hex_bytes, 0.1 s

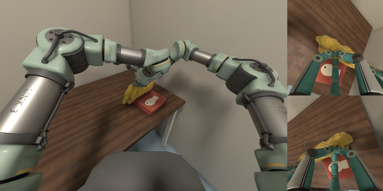R 58 315 581, -53 77 34, 80 59 -9, 1, tips 0 -12 145, 3 1 146, -9 3 144. L -41 314 473, -41 77 49, -18 -59 79, 3, tips 0 11 145, 6 -3 147, -9 -4 145. Base. Head 0 40. Camera 1292, 0 65 76, 100 0 0

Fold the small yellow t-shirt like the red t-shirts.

7CC8798087BB7DA81EBC28008008008008008008008008007C478C80984E7F2806BB2800800800800800800800800800800800800800800
